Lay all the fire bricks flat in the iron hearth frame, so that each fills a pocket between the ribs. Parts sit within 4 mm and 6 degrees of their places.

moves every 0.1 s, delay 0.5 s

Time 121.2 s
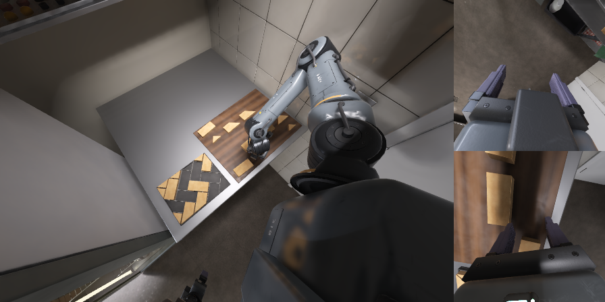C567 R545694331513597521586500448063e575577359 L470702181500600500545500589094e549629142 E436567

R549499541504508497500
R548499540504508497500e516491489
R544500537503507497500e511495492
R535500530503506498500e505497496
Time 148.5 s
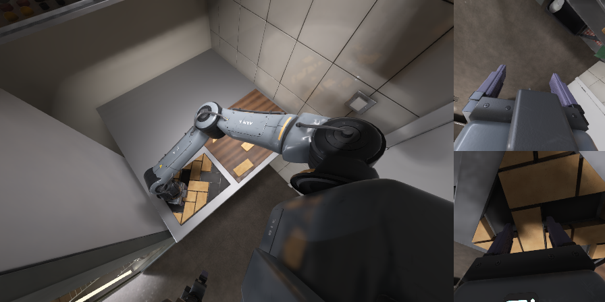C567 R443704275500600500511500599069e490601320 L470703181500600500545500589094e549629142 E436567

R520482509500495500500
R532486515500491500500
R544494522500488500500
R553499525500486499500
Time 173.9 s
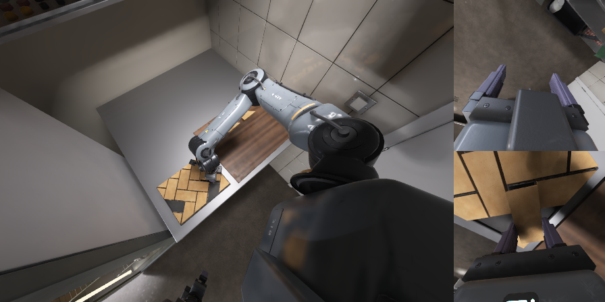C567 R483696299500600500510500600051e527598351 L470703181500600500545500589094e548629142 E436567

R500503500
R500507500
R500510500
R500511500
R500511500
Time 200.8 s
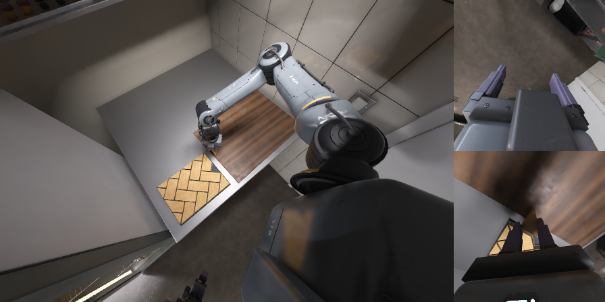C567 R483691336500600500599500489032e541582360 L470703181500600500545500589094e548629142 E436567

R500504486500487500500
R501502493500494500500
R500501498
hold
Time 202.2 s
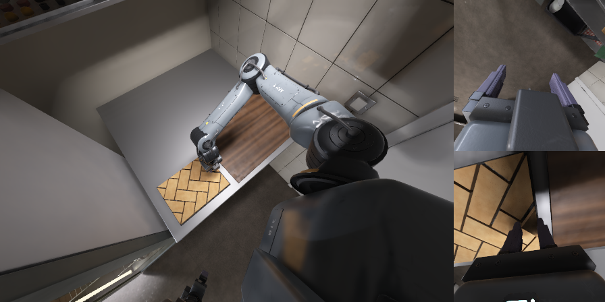C567 R483696309500600500578500563032e526587355 L470703181500600500545500589094e549629142 E436567

R500504500
hold
hold
hold
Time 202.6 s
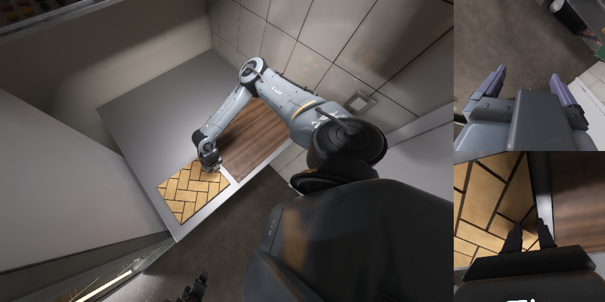C567 R483700309500600500578500563032e526590354 L470703181500600500545500589094e549629142 E436567

R500500500500500500517
hold
hold
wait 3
R500498500
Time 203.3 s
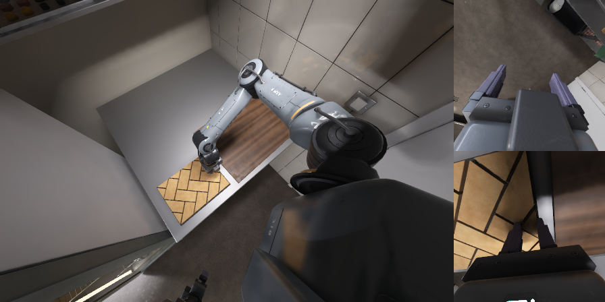C567 R483702309500600500578500563032e526591354 L470703181500600500545500589094e549629142 E436567

R500495500
R499488500
R500480500
R500473501
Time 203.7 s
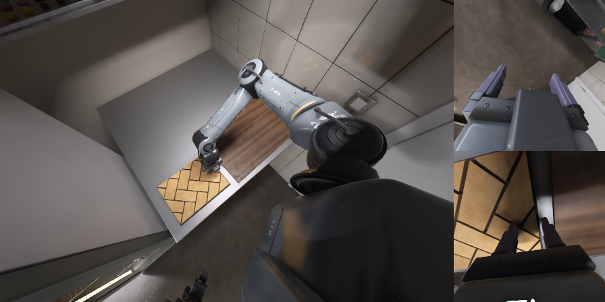C567 R483702309500600500578500563049e526591353 L470703181500600500545500589094e549629142 E436567

R500470500
R500469500e502483505
R500469500e502482505
R500469500e502483504
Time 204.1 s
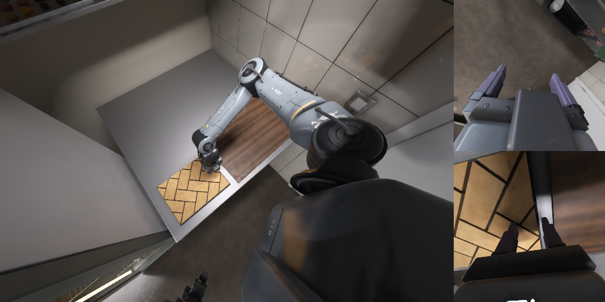C567 R483700309500600500578500563049e526589354 L470703181500600500545500589094e549629142 E436567

R500470500
R500473500
R500479500
R500487500
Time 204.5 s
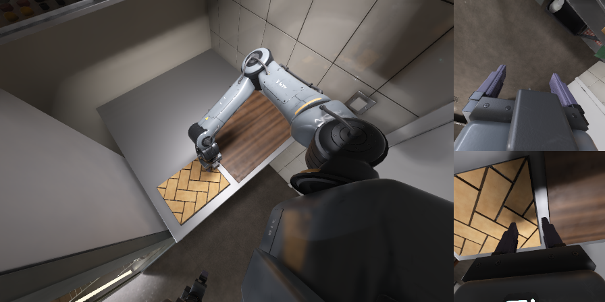C567 R483687309499600500578500563049e528583356 L470703181500600500545500589094e549629142 E436567

hold
hold
hold
hold
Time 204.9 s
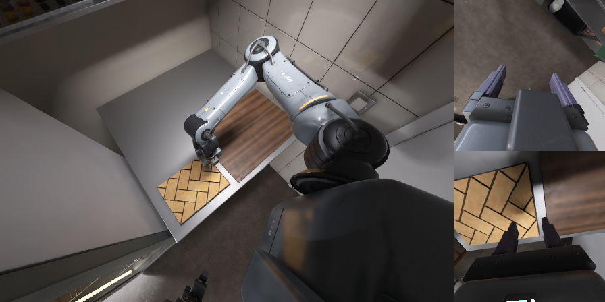C567 R483674309500600500578500563049e529576358 L470703181500600500545500589094e549629142 E436567

hold
hold
hold
hold
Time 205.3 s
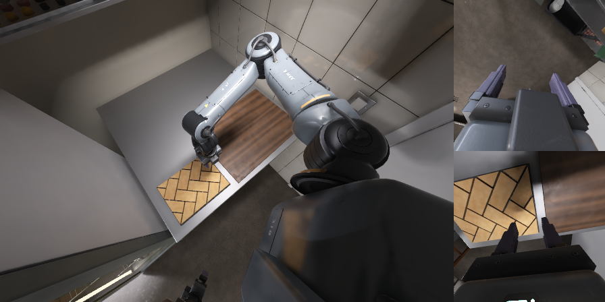C567 R483670309500600500578500563049e530575358 L470703181500600500545500589094e549629142 E436567

hold
hold
hold
hold
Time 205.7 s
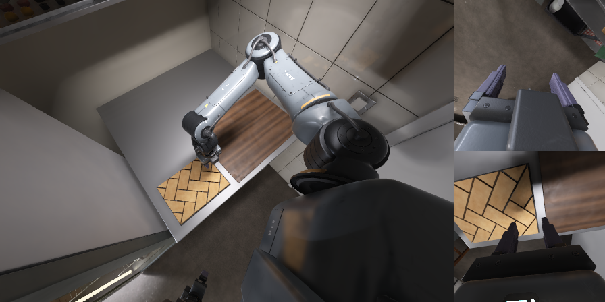C567 R483671309500600500578500563049e530575358 L470703181500600500545500589094e549629142 E436567

hold
hold
hold
hold
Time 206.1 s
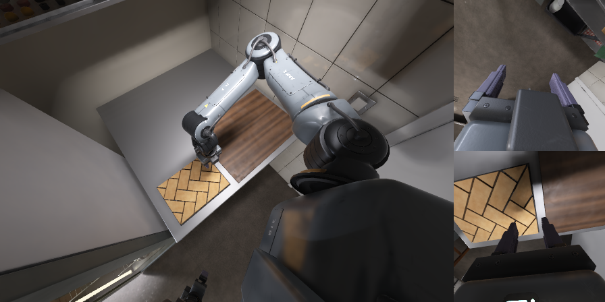C567 R483671309500600500578500563049e530575358 L470703181500600500545500589094e549629142 E436567

done
